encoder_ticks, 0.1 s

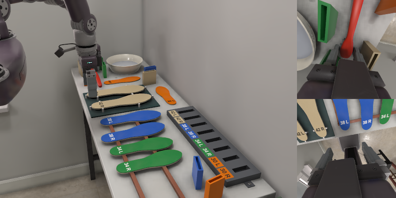R joints -34 26 28 106 0 19 34, 346 4 166, 0 0 -100, 0 -100 0, 94. L joints 44 76 14 47 3 44 -135, 436 544 30, 0 -5 -100, -100 -2 0, 49. Torso joints 804. Base. Camera 229 -943 598, 30 84 -46, 94 -33 0
1663,2348,2367,3256,2048,2269,2433,94,2552,2912,2212,2584,2085,2552,509,49,804,0,0,2048

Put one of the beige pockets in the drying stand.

1663,2348,2367,3256,2048,2269,2433,94,2554,2845,2226,2631,2092,2555,540,38,804,0,0,2048
